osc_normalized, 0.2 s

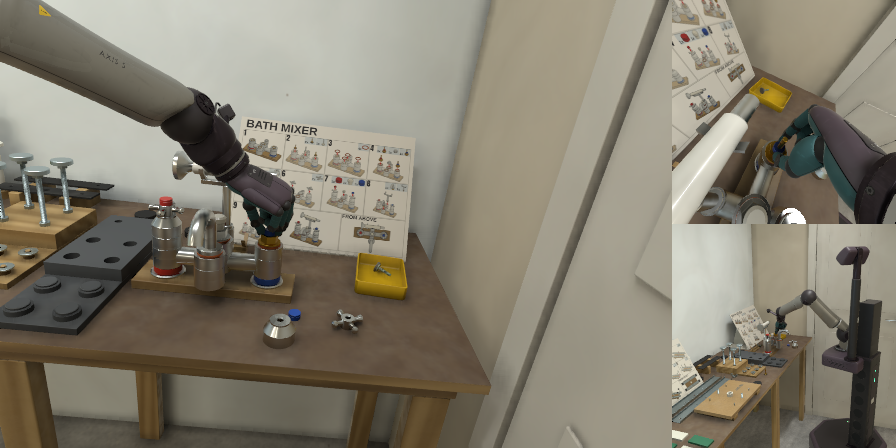R 640 -12 126, 30 7 -95, 30 -95 2, 8, tips 15 30 124, 16 59 125, 7 45 63, -10 42 56, -22 41 51. Base. Camera 35 -284 407, 90 23 -36, 29 -95 12

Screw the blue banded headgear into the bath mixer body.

[0.001, 0.009, 0.001, -0.001, -0.002, -0.474, 1.00, 0.000, 0.000, 0.000, 0.000, 0.000, 0.000, 0.000, 0.000, 0.000, 0.000, 0.000, 0.000, 0.000, 0.000, 0.000, 0.000, 0.000, 0.000]
